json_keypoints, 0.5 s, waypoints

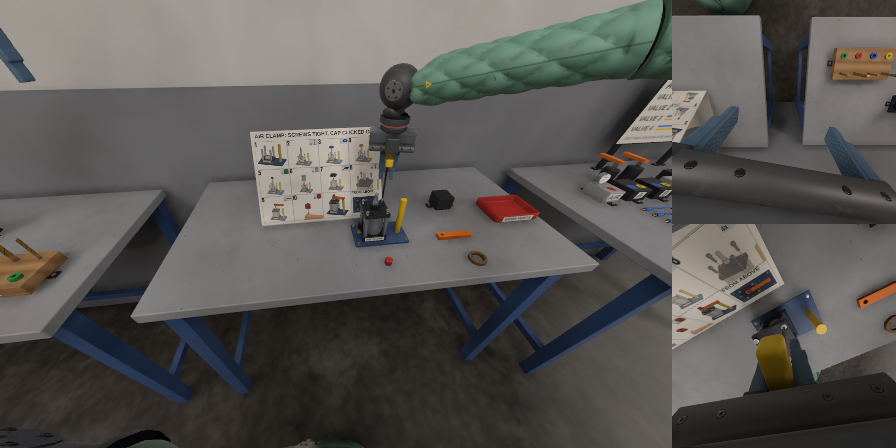R 720 -68 203, 0 0 -100, -3 -100 0, 17. L 546 656 448, 0 0 -100, 0 100 0, 110. Base. Camera 144 13 502, 76 8 -65, 10 -99 0
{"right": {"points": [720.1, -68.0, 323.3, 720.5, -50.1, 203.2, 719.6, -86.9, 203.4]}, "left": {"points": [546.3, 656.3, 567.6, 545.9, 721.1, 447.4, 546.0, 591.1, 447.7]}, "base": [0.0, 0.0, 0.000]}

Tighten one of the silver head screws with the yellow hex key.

{"right": {"points": [720.7, -69.6, 323.3, 711.5, -65.2, 203.3, 730.2, -74.3, 203.4]}, "left": {"points": [546.1, 655.6, 567.8, 545.9, 720.5, 447.8, 545.9, 590.5, 447.9]}}
